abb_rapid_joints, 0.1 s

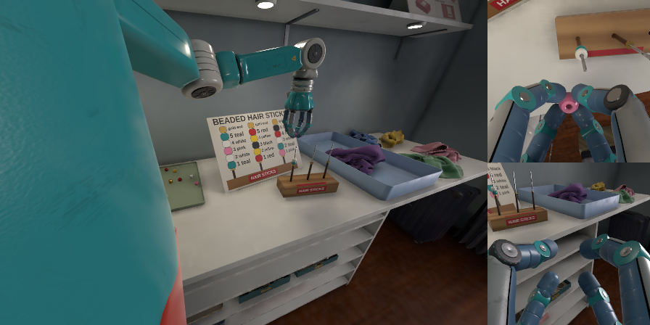R joints 4 29 -72 109 -86 -42 -123, 320 -30 147, 85 53 -1, 38 -61 -70, 30, tips 0 -22 123, 22 0 123, 0 21 123, -22 0 123. L joints 50 52 -31 71 -115 101 34, 537 425 242, 0 0 -100, 95 30 0, 12, tips 0 12 123, 13 0 124, 0 -13 123, -13 0 123. Torso joints 565. Base. Head 58 28. Camera 124 77 407, 47 75 -47, 85 -53 0
T_ROB_R: MoveAbsJ [4.3,29.3,-72.1,108.5,-86.5,-41.9,-123.5], vmax, fine, tool0;
T_ROB_R: g_MoveTo 29.5;
T_ROB_R: Set_thumb [0.0,-21.7,123.1];
T_ROB_R: Set_index [21.5,0.0,123.0];
T_ROB_R: Set_middle [0.0,21.2,123.2];
T_ROB_R: Set_ring [-21.5,0.0,123.0];
T_ROB_L: MoveAbsJ [50.3,51.9,-31.5,70.7,-115.4,100.9,34.4], vmax, fine, tool0;
T_ROB_L: g_MoveTo 11.6;
T_ROB_L: Set_thumb [0.0,12.5,123.4];
T_ROB_L: Set_index [12.6,0.0,123.5];
T_ROB_L: Set_middle [0.0,-12.6,123.2];
T_ROB_L: Set_ring [-12.7,0.0,123.2];
Set_torso [564.7];
Set_base [0.0,0.0,0.0];
Set_head [58.1,28.0];

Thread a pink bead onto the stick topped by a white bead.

T_ROB_R: MoveAbsJ [4.3,29.3,-72.2,108.5,-86.5,-41.9,-123.6], vmax, fine, tool0;
T_ROB_R: g_MoveTo 29.4;
T_ROB_R: Set_thumb [0.0,-21.8,122.8];
T_ROB_R: Set_index [21.3,0.0,123.2];
T_ROB_R: Set_middle [0.0,21.5,123.3];
T_ROB_R: Set_ring [-21.3,0.0,123.2];
T_ROB_L: MoveAbsJ [52.8,49.8,-32.7,66.9,-116.4,100.1,33.5], vmax, fine, tool0;
T_ROB_L: g_MoveTo 0.0;
T_ROB_L: Set_thumb [0.0,7.8,121.1];
T_ROB_L: Set_index [6.0,0.0,120.2];
T_ROB_L: Set_middle [0.0,-5.2,119.6];
T_ROB_L: Set_ring [-5.4,0.0,119.4];
Set_base [-0.1,0.1,0.0];
